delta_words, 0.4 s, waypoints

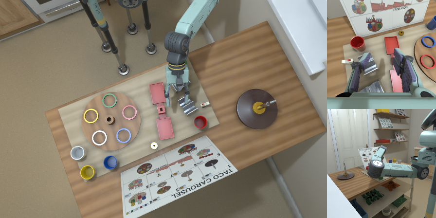R 57 985 209, 4 73 -68, -100 -2 -8, 62. Base. Camera 1120, 0 99 17, 100 0 0

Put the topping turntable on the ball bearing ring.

R left 107 near 11 tipnear 1 cw 14 B500500500
